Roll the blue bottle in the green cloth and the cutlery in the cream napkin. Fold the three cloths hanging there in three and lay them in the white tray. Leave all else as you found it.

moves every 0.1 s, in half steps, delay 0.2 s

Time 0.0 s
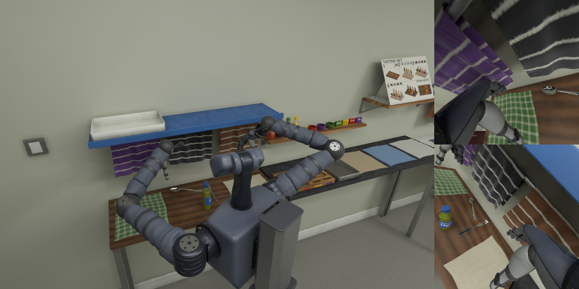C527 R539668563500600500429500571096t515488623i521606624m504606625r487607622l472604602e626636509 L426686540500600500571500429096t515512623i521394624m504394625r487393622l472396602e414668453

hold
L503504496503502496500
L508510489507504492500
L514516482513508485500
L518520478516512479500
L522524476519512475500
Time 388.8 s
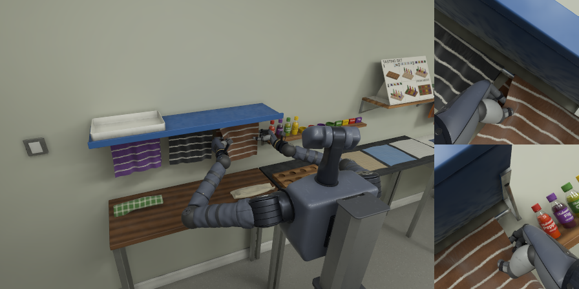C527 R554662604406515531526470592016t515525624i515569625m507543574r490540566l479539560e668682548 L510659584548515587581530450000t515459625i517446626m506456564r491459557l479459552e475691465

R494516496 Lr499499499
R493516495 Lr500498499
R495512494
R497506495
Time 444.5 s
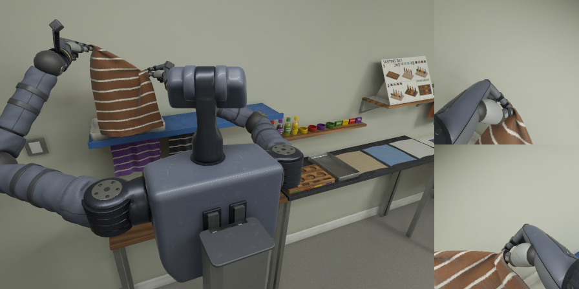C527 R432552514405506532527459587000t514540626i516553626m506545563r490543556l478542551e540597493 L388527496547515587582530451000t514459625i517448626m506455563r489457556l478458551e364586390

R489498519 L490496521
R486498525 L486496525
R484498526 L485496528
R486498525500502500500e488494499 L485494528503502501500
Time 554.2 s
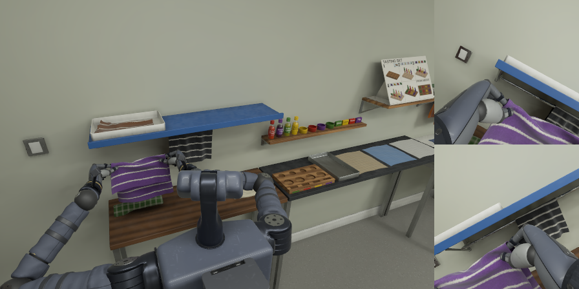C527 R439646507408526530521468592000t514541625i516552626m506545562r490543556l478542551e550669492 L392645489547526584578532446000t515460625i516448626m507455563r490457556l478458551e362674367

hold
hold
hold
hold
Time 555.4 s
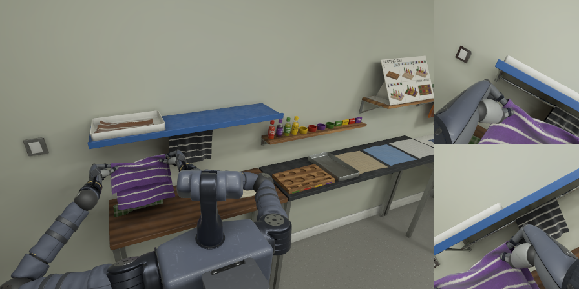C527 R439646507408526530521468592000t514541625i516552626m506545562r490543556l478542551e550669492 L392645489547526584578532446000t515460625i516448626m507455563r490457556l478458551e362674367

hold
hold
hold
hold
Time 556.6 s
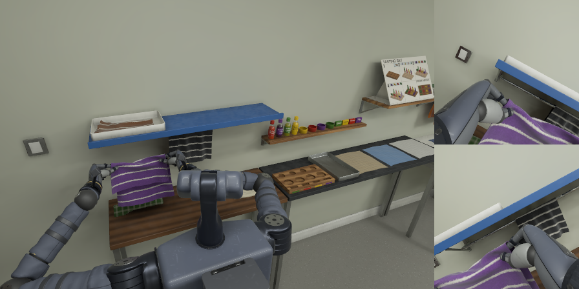C527 R439646507408526530521468592000t514541625i516552626m506545562r490543556l478542551e550669492 L392645489547526584578532446000t515460625i516448626m507455563r490457556l478458551e362674367

hold
hold
hold
hold
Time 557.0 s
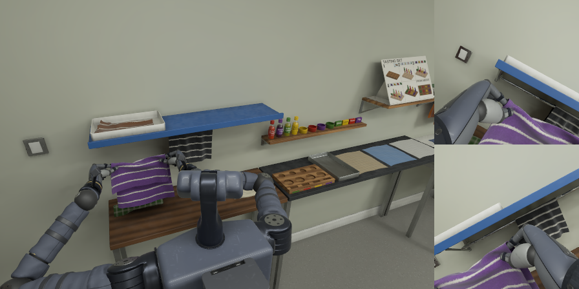C527 R439646507408526530521468592000t514541625i516552626m506545562r490543556l478542551e550669492 L392645489547526584578532446000t515460625i516448626m507455563r490457556l478458551e362674367

hold
hold
hold
R500496500 L500496500
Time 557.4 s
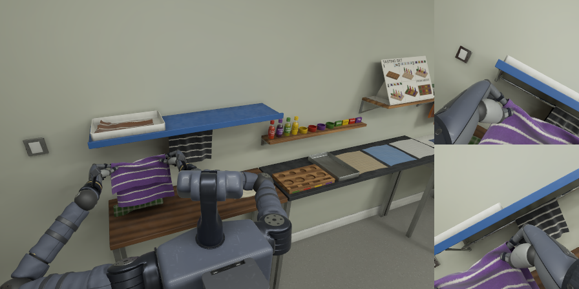C527 R439646507408526530521468592000t514541625i516552626m506545562r490543556l478542551e550669492 L392645489547526584578532446000t515460625i516448626m507455563r490457556l478458551e362674367

R500488500e500486500 L500488500e499484498
R500478500e500476500 L502478499e499474498
R502468499e500468500 L501468497e499468498
R501462497e500464500 L502464499e500464500
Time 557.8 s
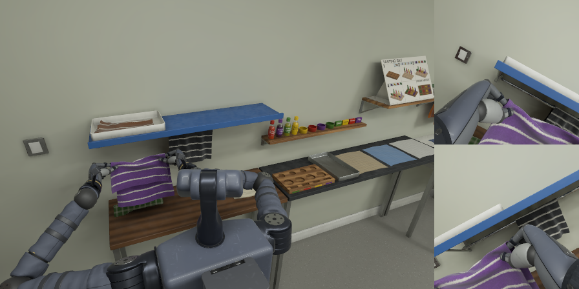C527 R439644507408526530521468592000t514541625i516552626m506545562r490543556l478542551e550667492 L392643489547526584578532446000t515460625i516448626m507455563r490457556l478458551e362673367

R500454500e500456500 L500456500e501458502
R500448500e498452501 L500448500e499454503
R500452500e500456500 L500454500e499458503
R500456500e500460500 L500456500e501460502
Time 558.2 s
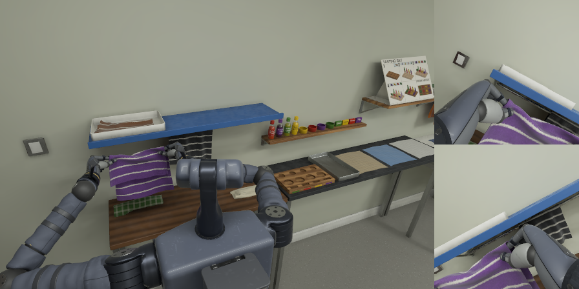C527 R439635507408525530521468592000t514541625i516552626m506545562r490543556l478542551e550659492 L392634489547526584578532446000t515460625i516448626m507455563r490457556l478458551e362665367

R500458500e500458500 L500458500e500458500
R502460499e500458500 L500458500e500456500
R502462499e502462499 L502460499e500460500
R500460500e500460500 L502460499e500458500
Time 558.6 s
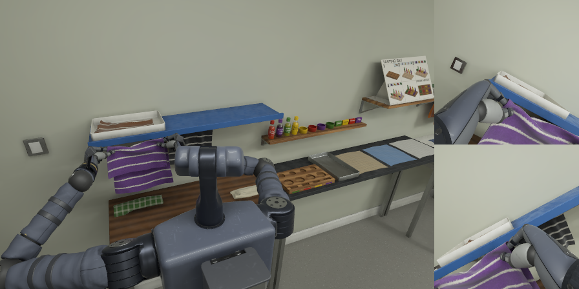C527 R439625507408526530521468592000t514541625i516552626m506545562r490543556l478542551e550649493 L392624489547526584578532446000t515460625i516448626m507455563r490457556l478458551e361655367

R500460500e500460500 L500462500e500460500
R499458498e500460500 L500458500e500460500
R499456498e500458500 L500456500e500458500
R502456499e500456500 L502454499e500456500
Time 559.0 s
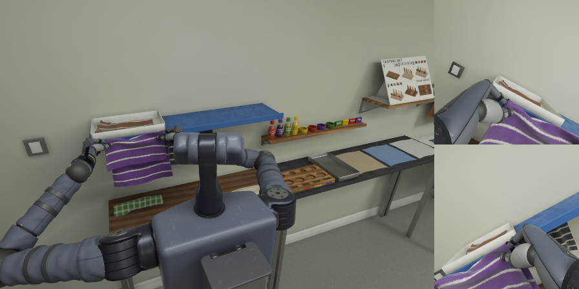C527 R439616507408526530521468592000t514541625i516552626m506545562r490543556l478542551e550641493 L392616489547526584578532446000t515460625i516448626m507455563r490457556l478458551e361646367

R502460499e502458499 L502458499e500458500
R500460500e502458499 L502460499e499458498
R500458500e500458500 L500458500e500458500
R500456500e500458500 L500458500e500458500
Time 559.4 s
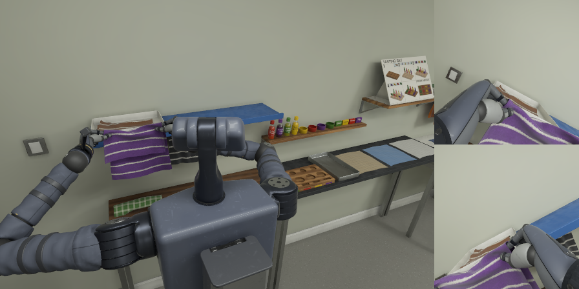C527 R439607507408526530521468592000t514541625i516552626m506545562r490543556l478542551e550631493 L392606489547526584578532446000t515460625i516448626m507455563r490457556l478458551e361637367

R500458500e502458499 L500458500e500458500
R500454500e500456500 L500454500e500456500
R502454499e500456500 L500454500e500454500
R502456499e502456499 L500456500e499454498
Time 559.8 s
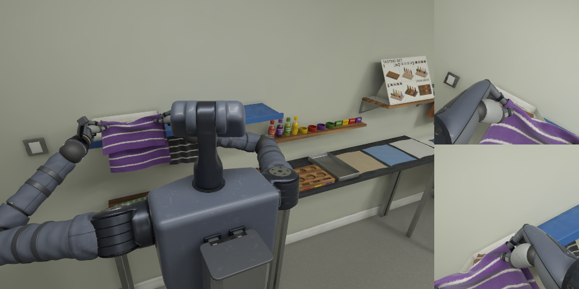C527 R439597507408526530521468592000t514541625i516552626m506545562r490543556l478542551e550622493 L392597489547526584578532446000t515460625i516448626m507455563r490457556l478458551e361628367

R500456500e502456499 L501456497e499456498
R500458500e500456500 L501456497e500458500
R500462500e500460500 L500462500e500460500
R500468500e502464499 L500468500e501462497
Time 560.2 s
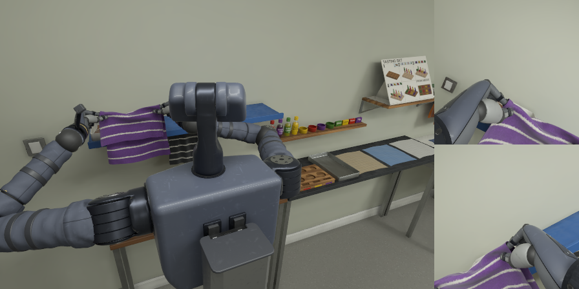C527 R439588507408526530521468592000t514541625i516552626m506545562r490543556l478542551e550612493 L392588489547526584578532446000t515460625i516448626m507455563r490457556l478458551e361618367

R500476500e504470498 L500476500e500468496
R502484499 L500484500e500480496
hold
hold
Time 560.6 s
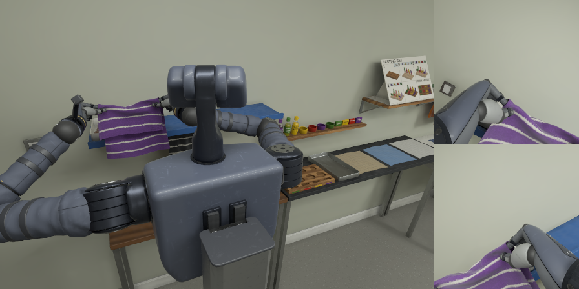C527 R439581507408526530521468592000t514541625i516552626m506545562r490543556l478542551e550604492 L392580488547526584578532446000t515460625i516448626m507455563r490457556l478458551e362609367

hold
R498490501 L500490500
R500480500499500498500 L500482500
R500472500 L498472501498500501500
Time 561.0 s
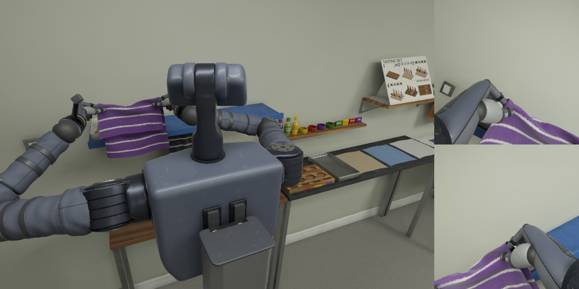C527 R439581507408526530521468592000t514541625i516552626m506545562r490543556l478542551e550603492 L392580489547526584578532446000t515460625i516448626m507455563r490457556l478458551e362609366

R498466501499498498500 L498466501
R495462503497498499500 L496464502496500500500
R494464505496500497500 L494466505
R495464507 L492466506498500501500
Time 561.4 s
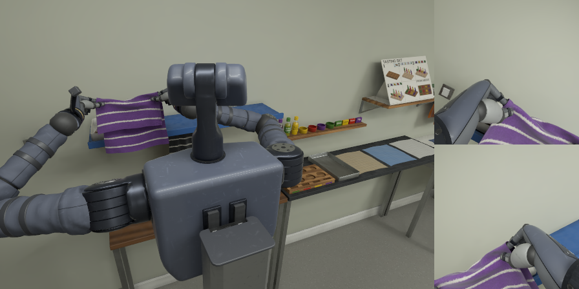C527 R439574507408527529520468593000t514541625i516553626m506545562r490543556l478542551e549600493 L391574489547527584578531446000t515460625i516448626m507455563r490457556l478458551e361607368

R493464508499500498500 L490466507498500501500
R491466509498500496500e493468499 L491464509498500501500e497494513
R492466511 L492466511496500502500e499482521
R491468513498500496500 L491468513496500500500e500484527
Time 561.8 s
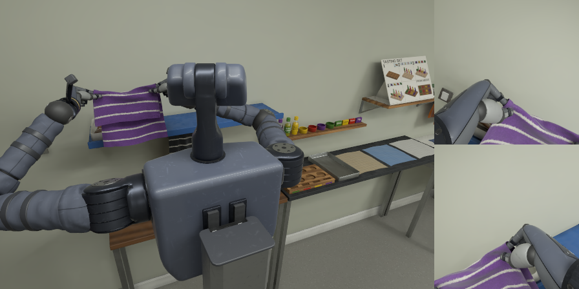C527 R437568509409529529520470593000t514541625i516553626m506545562r490543556l478542551e546595493 L390568490547529583578530445000t515460625i516448626m507455563r490457556l478458551e361604373

R488470517496500497500 L487470515496500500500
R486472520496500497500 L485474519
R485478523 L484478521496500502500
R485480523499498498500 L483480524
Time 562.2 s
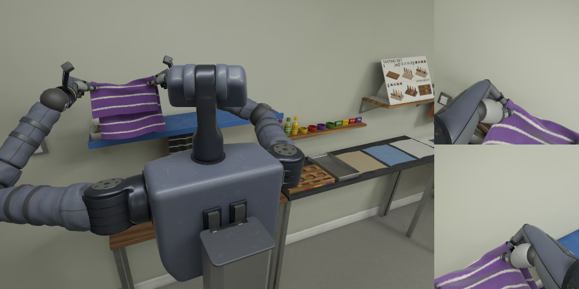C527 R434560512409532528519471594000t514541625i516553626m506545562r490543556l478542551e543589493 L387560493547532582578529444000t515460625i516448626m507455563r490457556l478458551e361601378

R486482525498498496500e487482497 L484480526497500499500
R485484528e487482497 L485484528496500500500
R485486528499500498500e485482496 L483486529
R485492528496500497500 L483492529498500501500
